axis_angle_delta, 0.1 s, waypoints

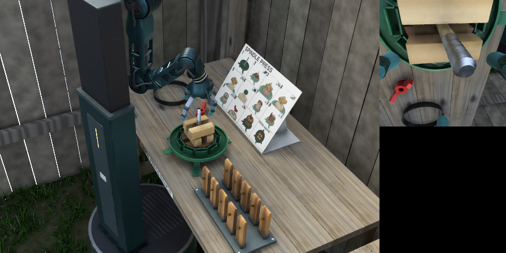R 176 -169 173, -8 22 -97, -70 69 21, 124, tips 0 -69 153, 61 35 153, -61 35 153. Base. Camera -825 -1303 1302, 51 59 -63, 76 -65 1

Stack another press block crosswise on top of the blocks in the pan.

position: 6.8 0.7 2.0; rotation: -0.46 0.41 0.79 28.8; gripper: 8.8; thumb: 0.0 1.2 0.0; index: -1.9 -1.1 0.0; middle: 1.9 -1.1 0.0
base: 0.0 0.0 0.0
